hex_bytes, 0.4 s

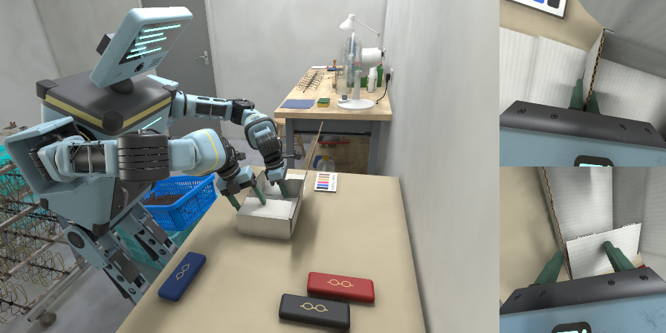R -42 549 824, 40 92 -2, 90 -40 -20, 78. L 84 616 977, 27 96 -5, -23 1 -97, 2. Base. Camera 1452, -4 45 89, 100 8 0

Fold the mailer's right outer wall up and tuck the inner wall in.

7F47CD908AFE74C8A85627F17E3804800800800FFB7FF7FD7FD
